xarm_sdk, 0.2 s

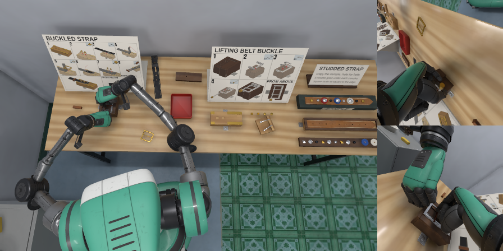R 601 136 65, -1 25 -97, -3 97 25, 0, tips 21 44 80, 17 50 125, 6 43 74, -10 40 66, -22 39 60. L 556 160 50, 66 20 -72, 17 90 41, 15, tips 15 -26 124, 16 -68 125, 6 -43 74, -10 -40 66, -21 -39 59. Base. Camera 121 -187 1149, 28 -5 -96, -17 -99 1
right.set_servo_cartesian([601.0, 136.3, 64.5, 165.3, -0.1, -178.3])
right.set_gripper_position(0)
right.move_thumb(20.7, 44.2, 80.1)
right.move_index(16.7, 50.5, 125.2)
right.move_middle(6.1, 43.4, 74.4)
right.move_ring(-9.5, 40.4, 66.4)
right.move_little(-22.2, 38.8, 59.8)
left.set_servo_cartesian([555.8, 160.0, 49.8, 150.8, 33.9, 152.2])
left.set_gripper_position(129)
left.move_thumb(15.4, -26.1, 124.3)
left.move_index(15.7, -68.2, 125.0)
left.move_middle(6.0, -43.1, 74.2)
left.move_ring(-9.9, -40.1, 66.1)
left.move_little(-21.1, -39.2, 59.3)
base.move(0.0, 0.0, 0.0)

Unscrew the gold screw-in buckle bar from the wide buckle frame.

right.set_servo_cartesian([602.2, 135.6, 62.9, 165.4, -0.1, -178.4])
right.move_thumb(20.7, 44.3, 80.0)
right.move_index(15.9, 53.5, 124.9)
right.move_middle(6.1, 43.1, 75.2)
right.move_ring(-9.5, 40.4, 66.3)
right.move_little(-21.7, 38.1, 60.2)
left.set_servo_cartesian([556.8, 157.8, 49.1, 129.6, 26.3, 142.0])
left.set_gripper_position(134)
left.move_thumb(15.5, -25.9, 124.3)
left.move_index(15.4, -68.7, 125.5)
left.move_middle(5.7, -43.4, 73.9)
left.move_ring(-9.6, -40.2, 65.7)
left.move_little(-21.2, -39.6, 58.9)
base.move(-0.1, 0.0, 0.0)
